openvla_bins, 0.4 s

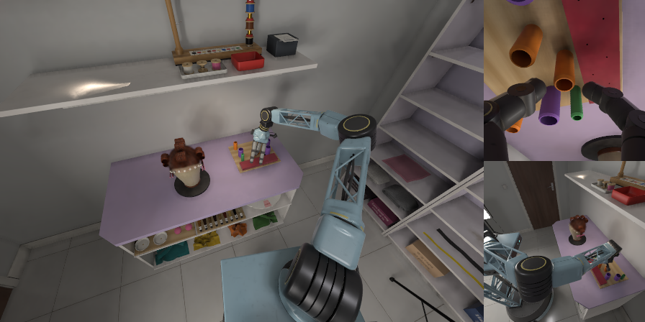R 83 -78 1201, -26 65 72, 2 75 -67, 42, tips 0 -34 176, 30 121 160, 0 32 178, -30 125 157. Base. Camera 938, 0 -67 -74

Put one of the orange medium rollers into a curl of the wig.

128 136 137 128 128 128 70 128 128 128 128 128 128 128 128 128 128 128 128 128 128 128
